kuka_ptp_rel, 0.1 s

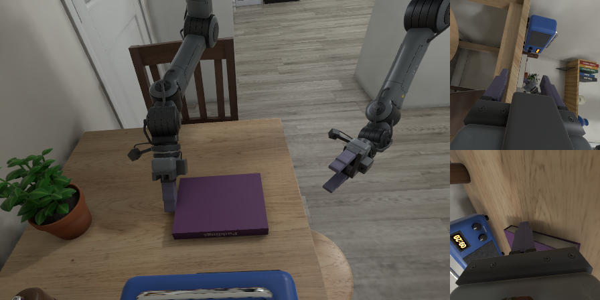R joints -14 3 17 94 -20 -40 -86, 462 -356 764, 64 -1 -77, -77 0 -64, 0. L joints 1 24 -54 63 9 44 111, 394 57 755, 64 -76 0, 0 0 100, 70. Torso joints 663. Camera 815 -180 1285, -72 -5 -69, 1 100 -8

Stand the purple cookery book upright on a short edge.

R: PTP_REL {A1 -0.58, A2 -1.07, A3 -2.35, A4 0.91, A5 3.18, A6 -0.39, A7 -1.41}
L: PTP_REL {A1 -0.06, A2 0.09, A3 0.01, A4 0.19, A5 0.01, A6 -0.10, A7 0.00}
